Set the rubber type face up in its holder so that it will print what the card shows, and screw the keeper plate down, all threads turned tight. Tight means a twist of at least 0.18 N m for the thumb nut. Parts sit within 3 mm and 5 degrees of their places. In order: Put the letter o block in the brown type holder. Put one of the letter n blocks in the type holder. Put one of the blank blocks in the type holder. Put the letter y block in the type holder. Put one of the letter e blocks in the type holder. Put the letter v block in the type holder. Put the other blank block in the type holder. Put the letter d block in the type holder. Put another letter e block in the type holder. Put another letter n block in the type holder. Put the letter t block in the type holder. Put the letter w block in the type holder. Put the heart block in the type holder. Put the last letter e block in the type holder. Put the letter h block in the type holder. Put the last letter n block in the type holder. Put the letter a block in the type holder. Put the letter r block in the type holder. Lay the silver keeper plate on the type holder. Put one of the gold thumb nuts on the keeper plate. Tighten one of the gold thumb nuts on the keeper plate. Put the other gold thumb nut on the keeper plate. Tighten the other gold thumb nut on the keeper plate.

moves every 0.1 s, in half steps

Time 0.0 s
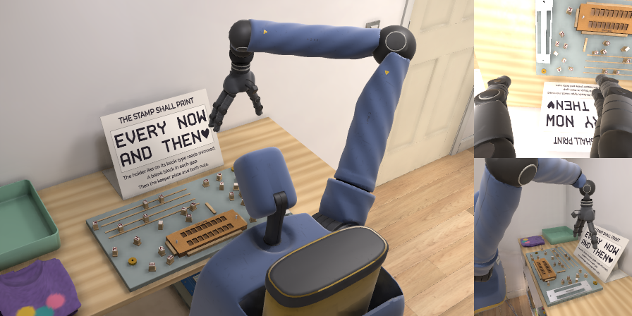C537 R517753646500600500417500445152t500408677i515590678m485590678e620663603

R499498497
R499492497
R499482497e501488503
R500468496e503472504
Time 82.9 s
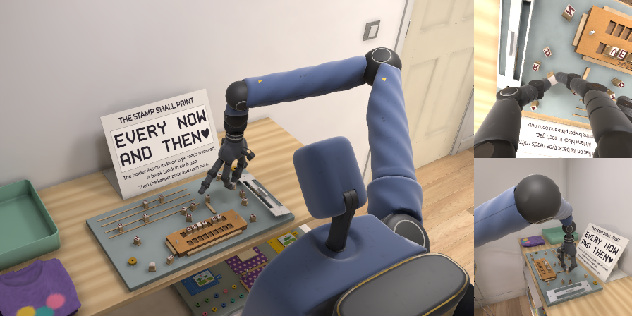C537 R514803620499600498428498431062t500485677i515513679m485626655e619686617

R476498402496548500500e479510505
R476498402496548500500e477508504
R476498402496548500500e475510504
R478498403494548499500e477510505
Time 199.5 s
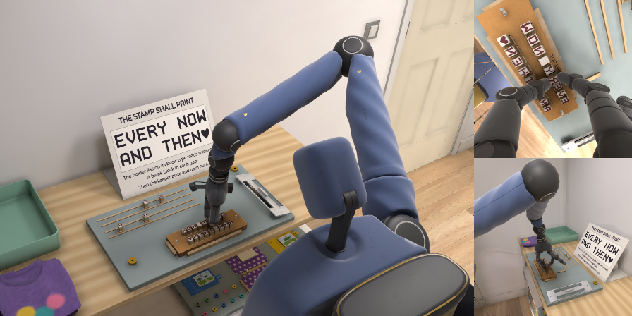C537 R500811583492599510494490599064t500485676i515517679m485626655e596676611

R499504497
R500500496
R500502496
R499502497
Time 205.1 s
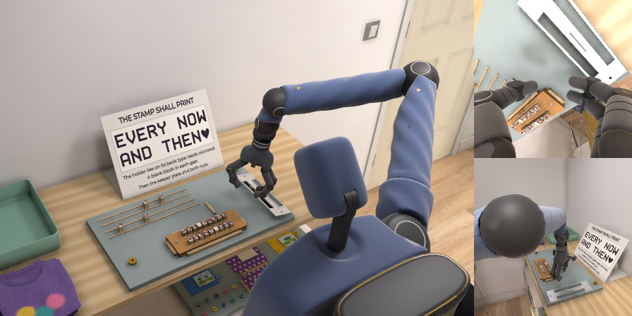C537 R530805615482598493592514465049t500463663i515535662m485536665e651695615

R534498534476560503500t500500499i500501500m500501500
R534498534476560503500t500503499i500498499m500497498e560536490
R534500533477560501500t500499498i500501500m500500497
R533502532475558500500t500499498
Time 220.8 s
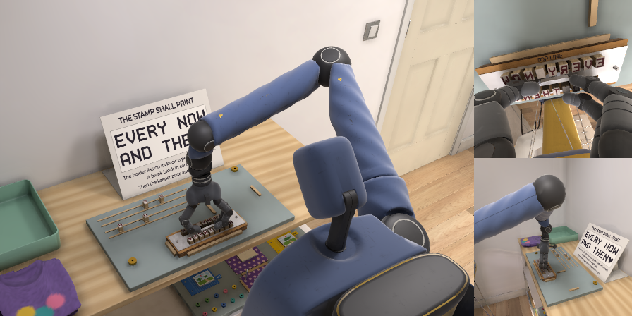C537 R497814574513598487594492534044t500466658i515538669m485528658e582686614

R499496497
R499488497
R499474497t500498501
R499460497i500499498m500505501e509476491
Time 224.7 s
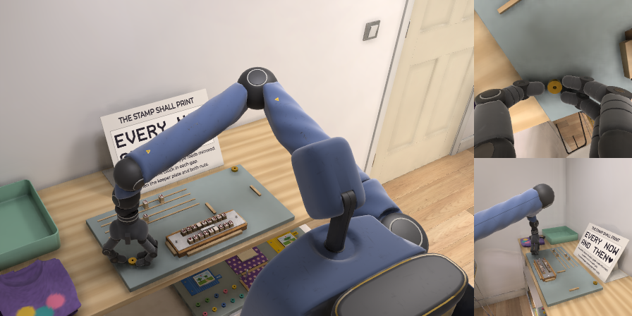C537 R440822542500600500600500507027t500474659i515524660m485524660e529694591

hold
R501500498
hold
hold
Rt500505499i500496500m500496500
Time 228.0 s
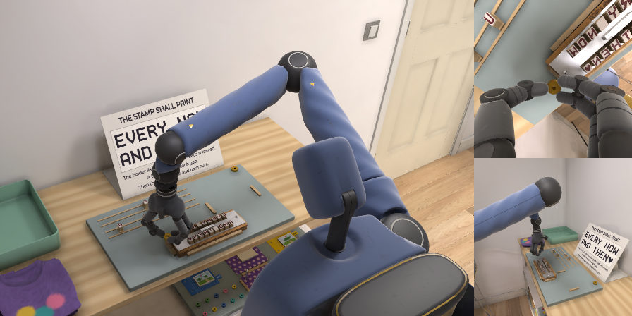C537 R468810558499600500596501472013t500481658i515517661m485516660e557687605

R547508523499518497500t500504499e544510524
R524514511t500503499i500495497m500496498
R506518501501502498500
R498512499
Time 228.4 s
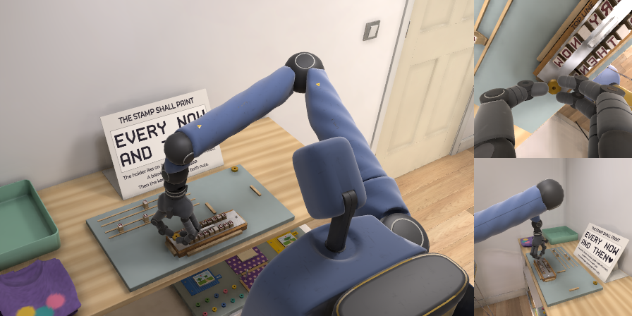C537 R472813560500600500594500467013t500481659i515517661m485516660e562689608

hold
hold
hold
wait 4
R500498496
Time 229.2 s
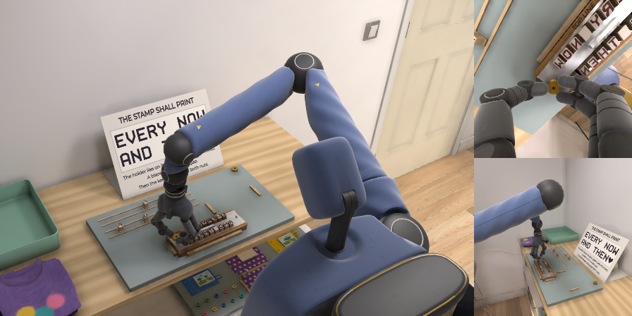C537 R472813561500600500594500467013t500481659i515517661m485516660e562689608

R500500496500504500500
R499502497500516500500
R499502497500530500500
R499500497500536500500
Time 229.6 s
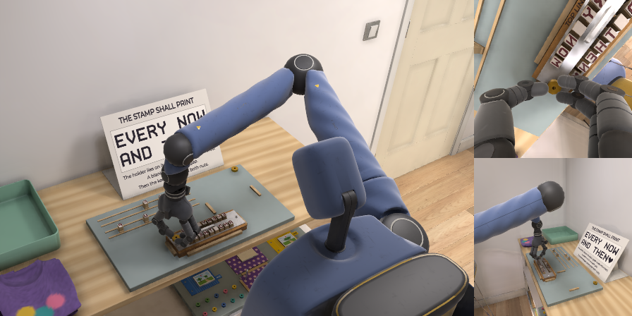C537 R472814560500600500590500456013t500481659i515517661m485516660e562691609

R499500497500536500500i500494497
R499500497500536500500t500504498m500495497
R499500497500538500500t500505498i500493496e503512506
R499502497500538500500
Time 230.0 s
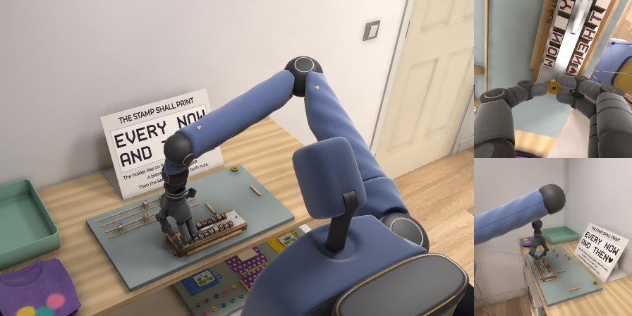C537 R472814560500600499572500431013t500481658i515516660m485516660e562693610

R499504497500538500500e498488495
R499506497500538500500e497476489
R499502497501534498500
R499500497500522500500
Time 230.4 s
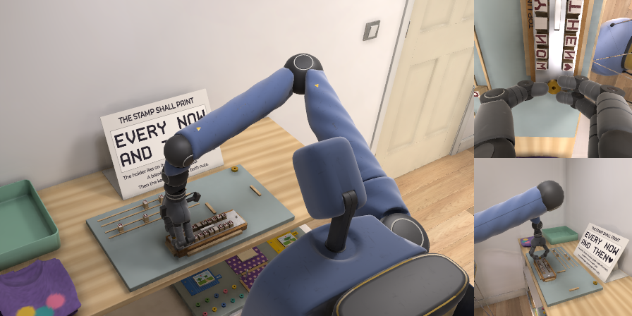C537 R473815560500600500552499414013t500481659i515516660m485516660e562690609

hold
hold
hold
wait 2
R499500497502528501500e499506502
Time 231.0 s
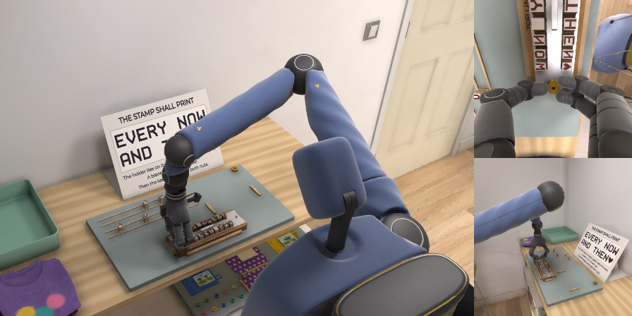C537 R473815560500600499550499414013t500481659i515516660m485516660e562691609

R499500497503556499500
R499500497501570498500
R499500497500566500500
R499500497500542500500
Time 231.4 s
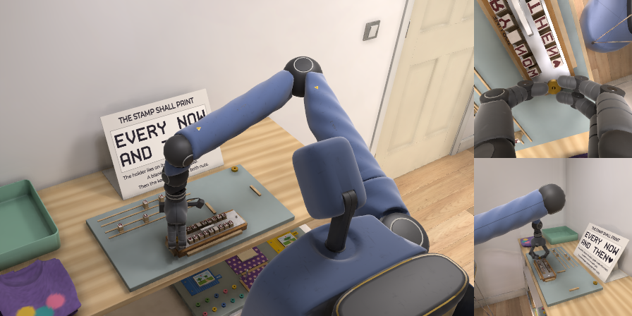C537 R473815561500600500507500400013t500481659i515516660m485516660e562694610

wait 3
Rt500502499i500497499m500498499
Rt500501500i500499500m500500501
Rt500499500i500502500m500502500
Rt500497500i500503500m500503500
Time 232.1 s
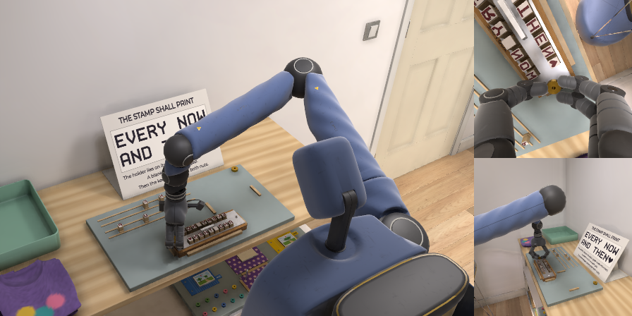C537 R473815561500600500501500400014t500480659i515517660m485517660e562695611

Rt500496500i500505500m500505500
Rt500494501i500506500m500506500
Rt500496500i500505500
Rm500503500
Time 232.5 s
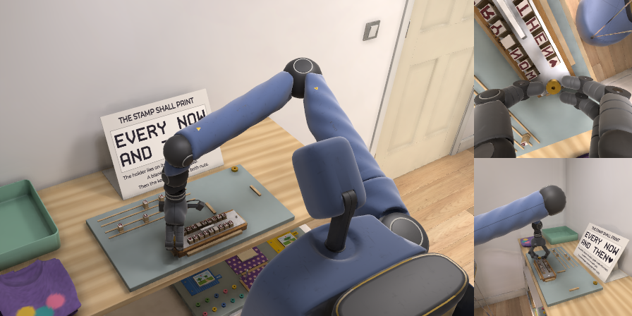C537 R473815560500600500501500400027t500474659i515524660m485523660e562695611

Rt500500499
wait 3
R499492497e504488497
R499482497e505472491
R499470497e505452482
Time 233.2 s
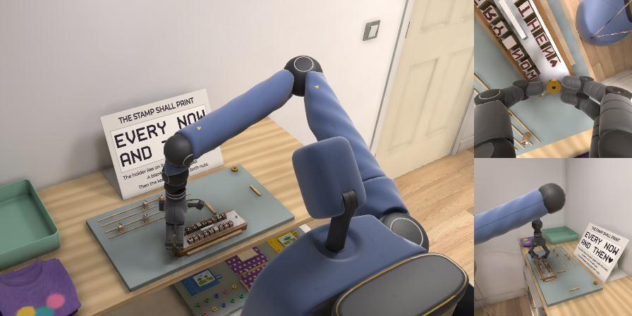C537 R473814561500600500501500400027t500474658i515524660m485524660e562692610

R498456495e510448482
R498460495500480500500e510458485
R500478496500440500500e506472489
R501494498500412500500e501478489
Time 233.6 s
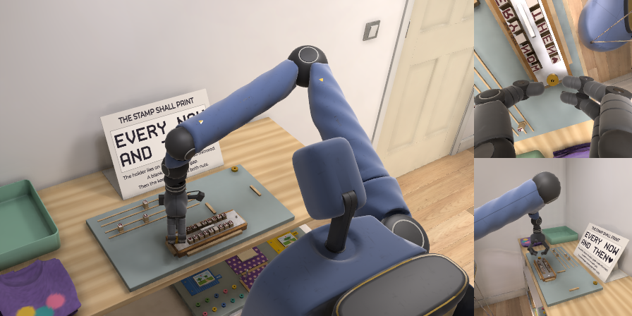C537 R473807560500600500521500402027t500474658i515524660m485524660e563682606

R499498497500404500500
R499498497500402500500
R499496497500404500500e501496498
R499496497500408500500
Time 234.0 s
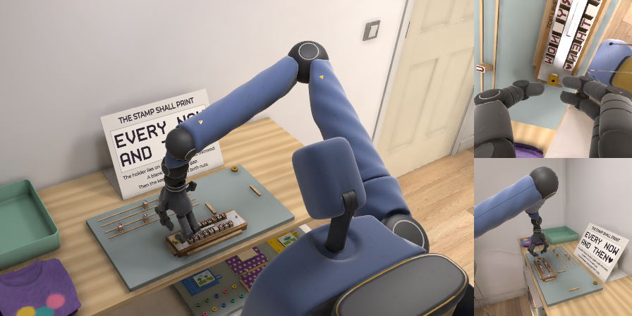C537 R473807560500600500580500440027t500474658i515524660m485524660e563678604

R499498497500408500500
R499498497500406500500e500478488
R499496497500404500500
R499496497500402500500e499476486
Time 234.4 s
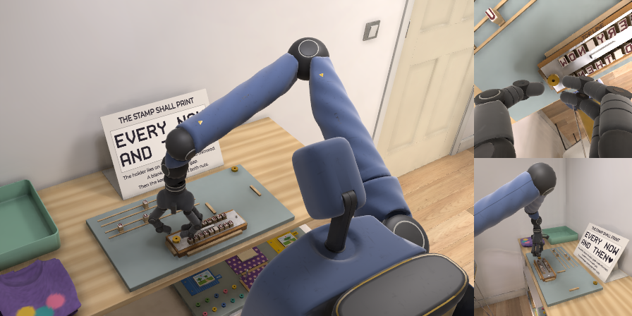C537 R473807560500600500600500496027t500474658i515524660m485524660e562674601

R500496500500402500500
R499498497499402502500e499476486
R499498497499402502500
R499496497500402500500
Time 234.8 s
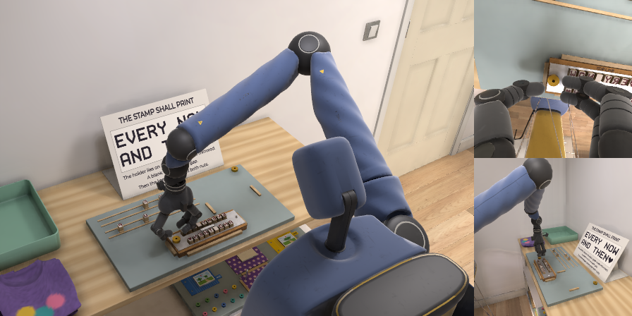C537 R472807560500600500571500570027t500474658i515524660m485524660e562668597

R499498497500402500500e493476480
R499496497500402500500
R499496497500402500500
R499496497500402500500e494476478
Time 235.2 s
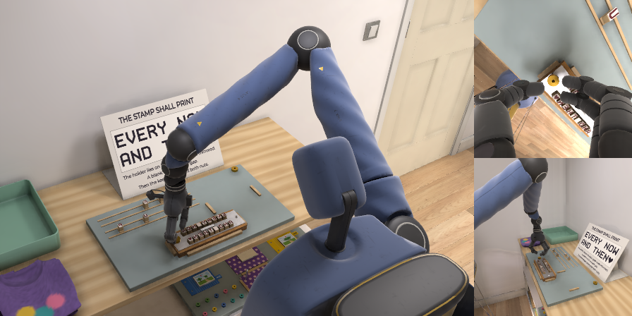C537 R472807560500600500506500600027t500474658i515524660m485524660e560662592

R499498497500404500500
R499498497500424500500
R499496497500462500500
hold
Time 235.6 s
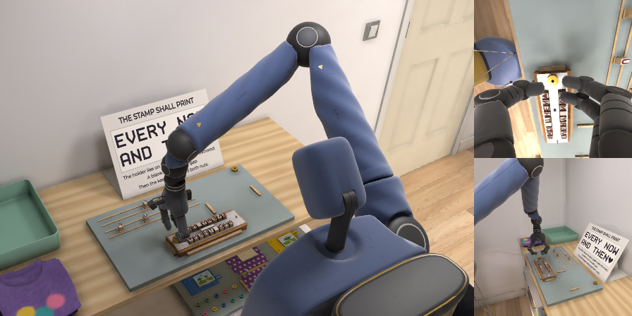C537 R472807560500600500455500589027t500474658i515524660m485524660e559658589

R499498497
hold
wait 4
Rt500507505i500494502m500494502
Rt500506506
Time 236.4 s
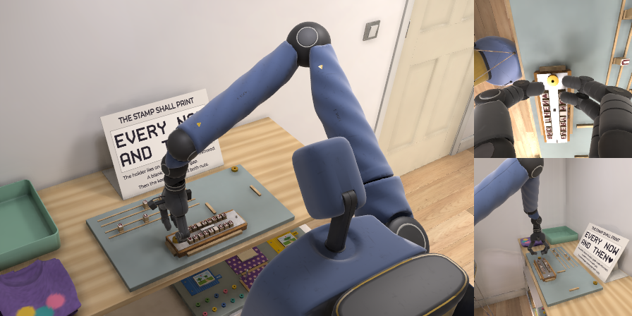C537 R472807560500600500455500589025t500476660i515523661m485523660e559658589

Rt500507505i500494502m500494502
Rt500510502i500494502m500494502
Rt500511500i500494502m500494502
Rt500510500i500494502m500494502
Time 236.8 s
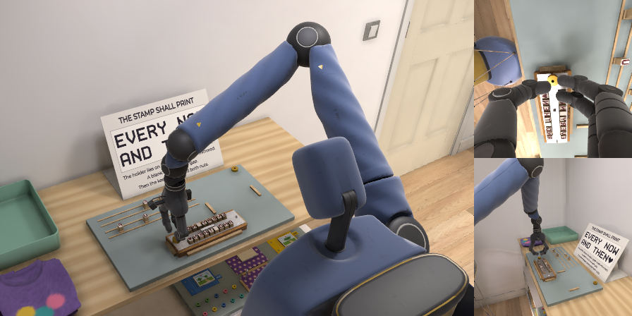C537 R472807560500600500455500589005t500487665i515515664m485515664e559658589

Rt500505501i500494502m500494502
Ri500493501m500493501
Rt500500502i500493501m500493501
Ri500493501m500493501
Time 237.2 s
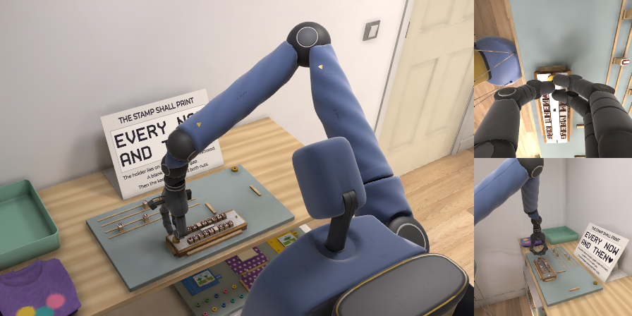C537 R472807560500600500455500589000t500492666i515508666m485508666e559658589

Ri500493501m500493501
Rt500500501i500493501m500493501
R499500497i500496502m500496502
R501504498i500499502m500499502
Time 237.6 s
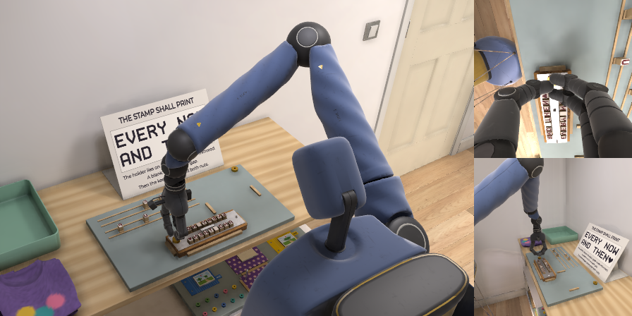C537 R472807560500600500455500589000t500489668i515503669m485503669e559658589

R503510499i500501503m500501503
R503514499t500501500i500502503m500502503
R501516498500506500500t500499502i500502503m500502503
R499510497500540500500t500498503i500503503m500503503e498518512
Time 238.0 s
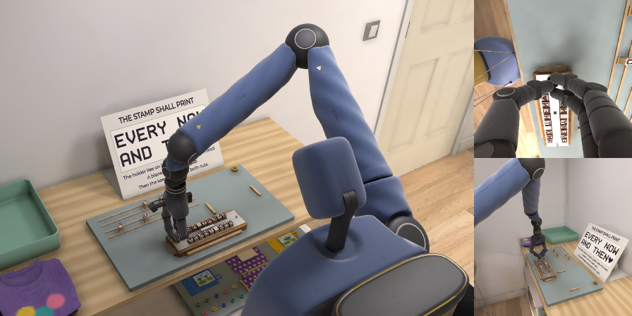C537 R473810560500600500457500590000t500489670i515505673m485505673e558660590

R499502497500578500500t500496504i500503503m500503503e505524521
R499502497500596500500t500493507
R499504497500600500500t500492507i500504504m500502503
R499506497500600500500t500491507i500505504m500502503e504534525
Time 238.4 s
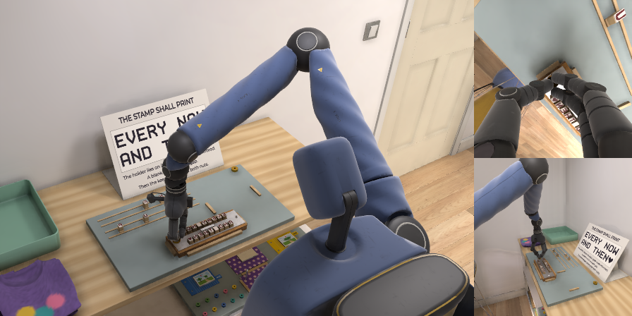C537 R473809560500600500519500598000t500489673i515507675m485507675e560665595

R500508496501600498500t500486507i500506504m500503503
R500510496501600498500t500480507i500508504m500505503
R499510497501600498500t500477507i500510505m500507504
R499512497501600498500t500478506i500512505m500509504e499536522
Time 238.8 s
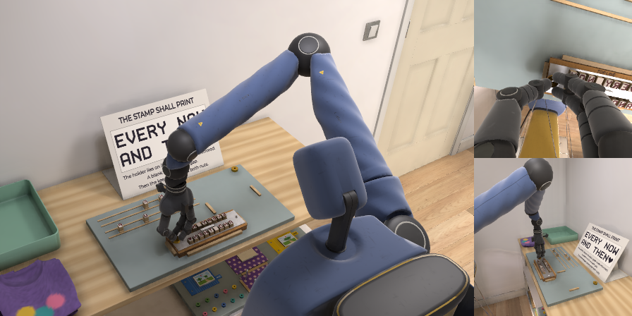C537 R473809560500600499579501561008t500478679i515508677m485509677e562671599

R500512496501602498500t500494500i500514505m500510504e498534520
R500512496500602500500t500508497i500515505m500510504e500536521
R502514496500600500500
R504514497500600500500
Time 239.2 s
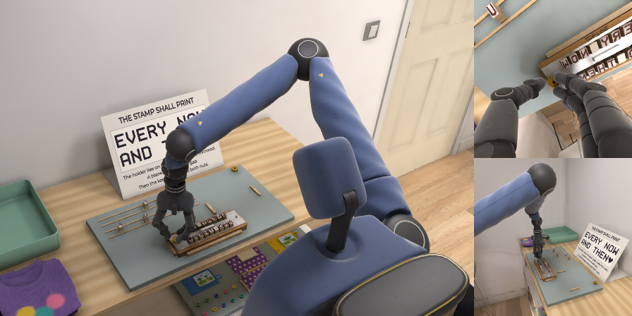C537 R472808560500600500600500492013t500476678i515511678m485511678e562676602

R504514497501600498500
R503514495501600498500e499536518
R503514495500600500500e500534516
R503514495500600500500e502536517
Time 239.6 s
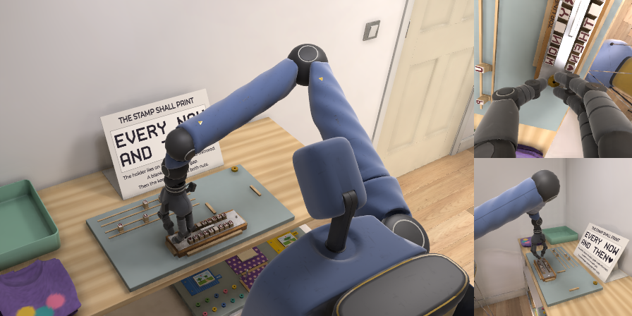C537 R472809561500600500568500427011t500478678i515511678m485511678e563682606

R503514495500600500500e501540519
R501514494501600498500e498538517
R501514494501600498500e498538517
R501514494500600500500e500538516
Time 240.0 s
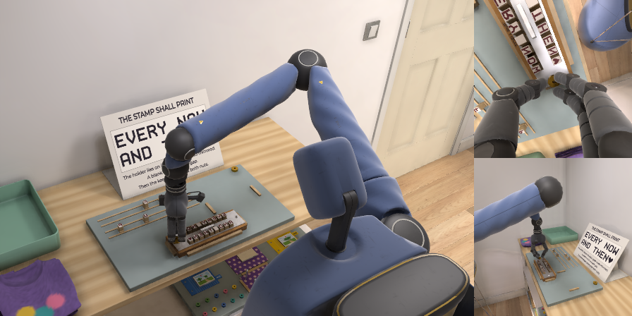C537 R473809561500600500502500400011t500478678i515511678m485511678e564687608

R500514496500600500500e502538517
R498514495500602500500e498534512
R498514495501600498500
R498514495501600498500
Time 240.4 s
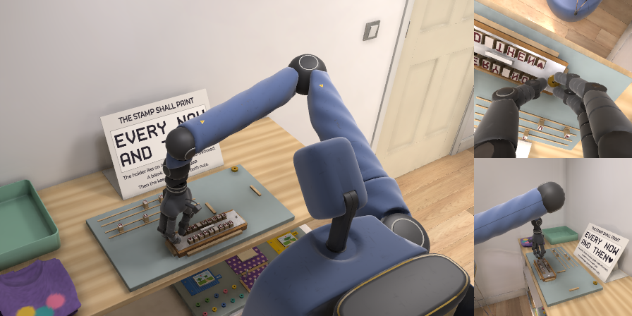C537 R473809560500600500434500424010t500478678i515511678m485510678e564692611

R497514496501600498500e496536511
R497514496500600500500e499532511
R497514496500602500500e499532511
R497514496501600498500e495530509
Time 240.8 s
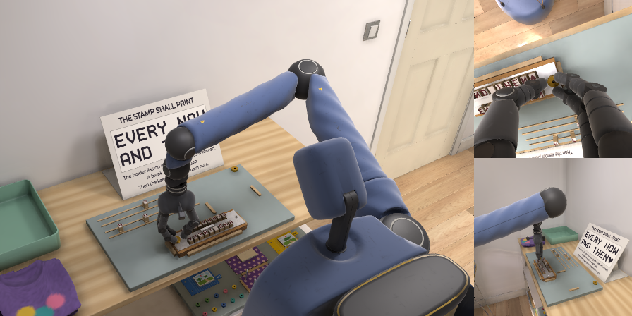C537 R473809560499600500401499488010t500478678i515510678m485510678e564697612

R496514498501596498500e495532509
R496514498501594498500e498510504
R498514499500570500500e500486496
R498514499500534500500e500486496
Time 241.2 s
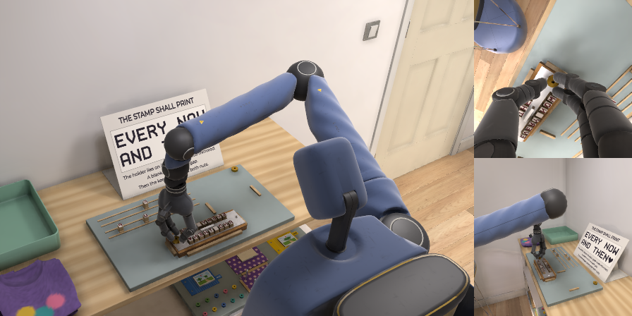C537 R473809560500600500413500549009t500478678i515509677m485509677e564697612

hold
hold
R498512499
R499502497e501494498
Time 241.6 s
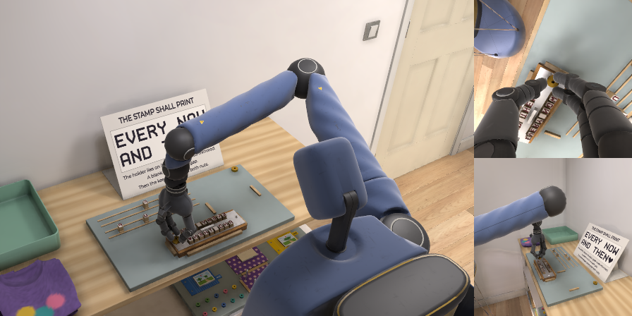C537 R473809560500600500415500552009t500478678i515509677m485509677e564696612

R499494497500494500500e501470489
R498494499500468500500t500504499i500499500m500501500e501456482
R499492497500438500500m500495498
R502494496500422500500i500491497e501476489
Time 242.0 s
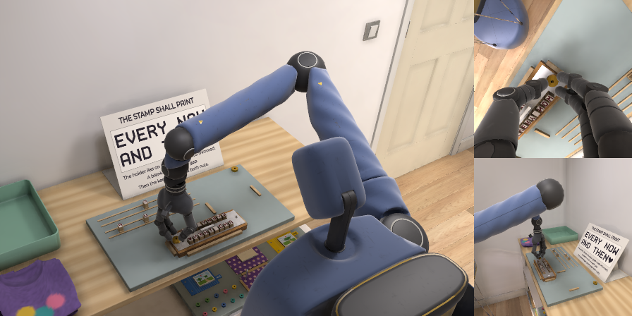C537 R472808560500600500405500531011t500480677i515514679m485513679e564688609

R501496498500412500500m500497499
R499498497500404500500e500478491
R499498497500402500500
R499498497500402500500e500478491
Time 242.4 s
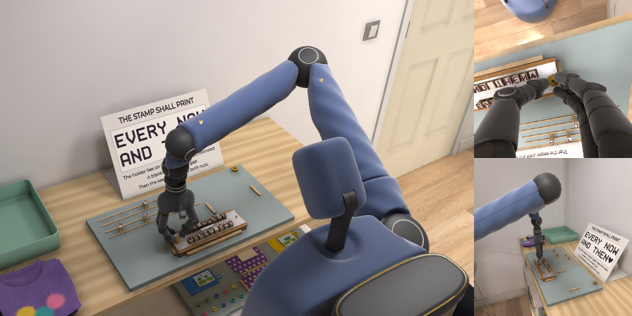C537 R473808560500600500407500464007t500481677i515511678m485511678e563683606

R499498497500402500500
R499498497500406500500e500476488
R499498497500410500500e501494498
R499498497500410500500
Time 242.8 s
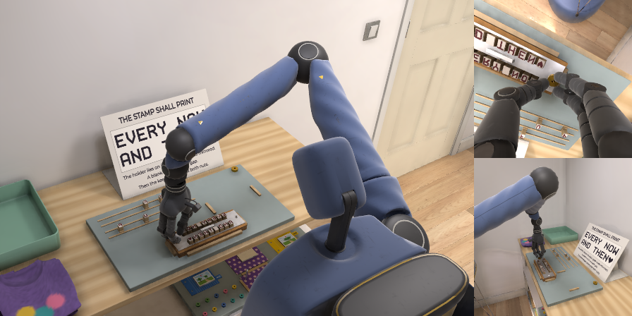C537 R473808560500600500451500413007t500481677i515511678m485511678e563679604

R501498498500406500500
R499498497500402500500e500480488
R499498497500400500500
R499498497500400500500e497476485
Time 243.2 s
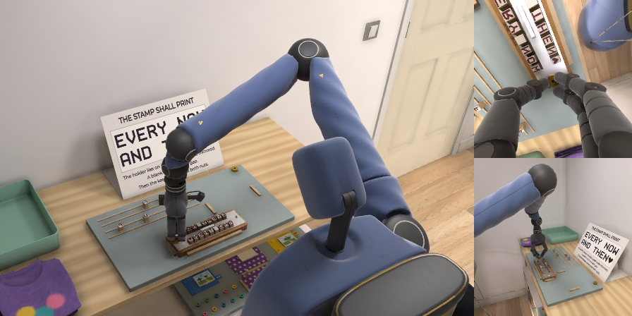C537 R473808560500600500511500401007t500481677i515511678m485511678e563675602

R501498498500402500500
R499496497499402502500e498474483
R499498497500400500500
R499498497500400500500
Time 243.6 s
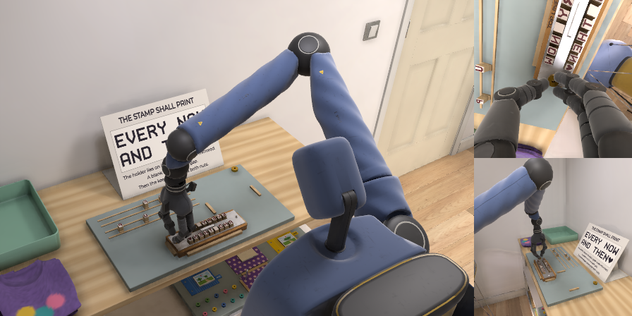C537 R473808560500600500581500441007t500481677i515511678m485511678e562669597

R499500497500402500500e495478484
R499498497499402502500
R499496497499402502500e495472477
R499498497500400500500
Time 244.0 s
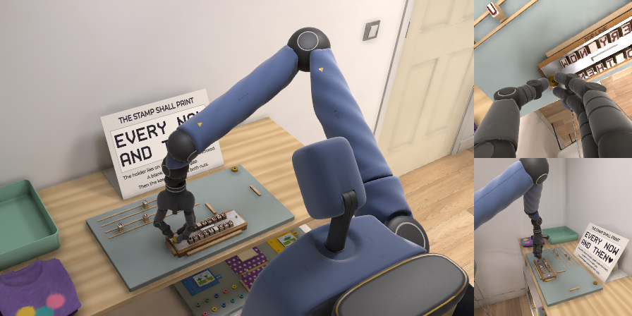C537 R473808560500600500599500510007t500481677i515511678m485511678e560663593

R499496497500402500500
R501498498500402500500e494478481
R501498498499402502500
R499498497500400500500e491476475
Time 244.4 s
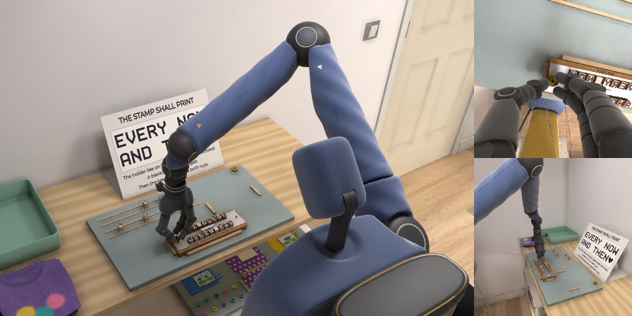C537 R473808560500600500567500574007t500481677i515511678m485511678e559657588

R499498497500400500500
R499496497500402500500e490474472
R499498497499402502500
R499498497500400500500
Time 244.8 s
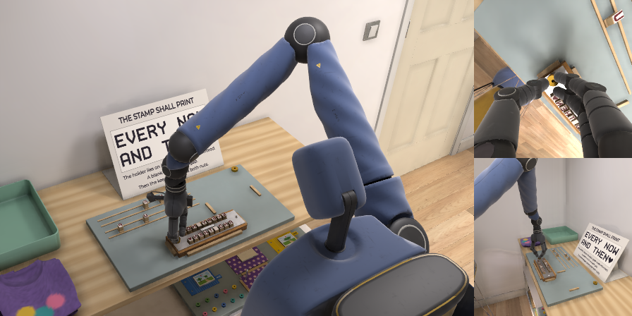C537 R473808560500600500500500600007t500481677i515511678m485511678e557651581

R499500497500406500500e488480473
R498506499500438500500
R499514497500480500500
R501514498500532500500
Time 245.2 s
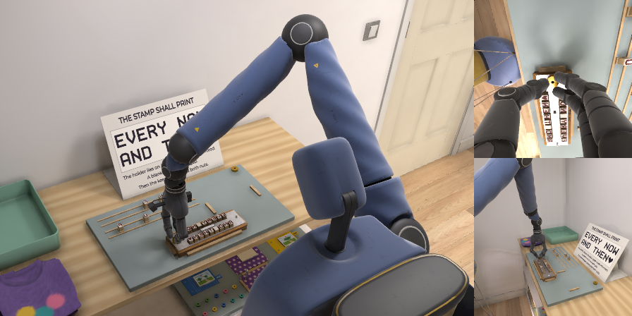C537 R473809560500600500456500590006t500481677i515511678m485510678e554649577

R502512496500576500500m500501502e505530532
R502510496500598500500m500503503e507536538
R501510494498602499500m500503503e507538541
R501510494497602501500t500501499m500504503e507540541
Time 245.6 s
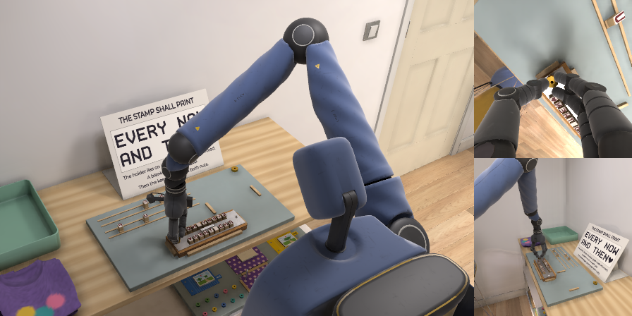C537 R473809561500600500517500599006t500481677i515511678m485509677e556653583

R500510496499600502500e508540539
R500512496500602500500e507542538
R498512495500602500500m500504503e506542535
R498512495500602500500e506542535
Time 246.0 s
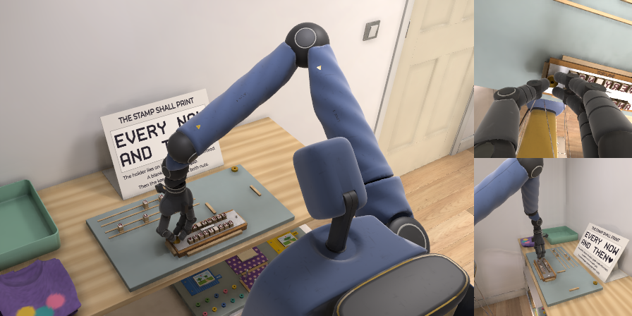C537 R473809561501600500578500562005t500482676i515511678m485509677e558659589

R498512495500602500500e506542535
R497512496502602501500e507540533
R499512497502602501500m500503503e506540531
R499512497502602501500m500503503e506538531
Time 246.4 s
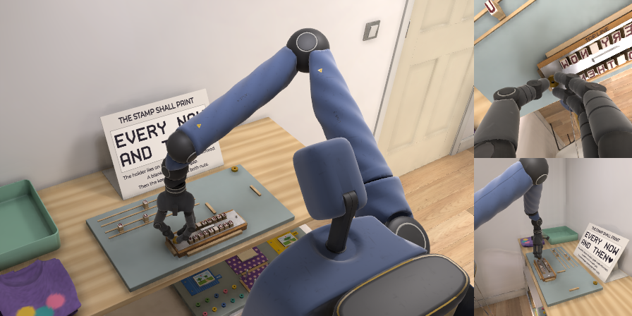C537 R473809560500600499600500494005t500482676i515511678m485510677e560665594

R499512497502602501500m500502503e504538530
R499512497502602501500m500502503e503538527
R499512497502602501500e503540524
R501512498503602499500i500499499m500504503e501540523
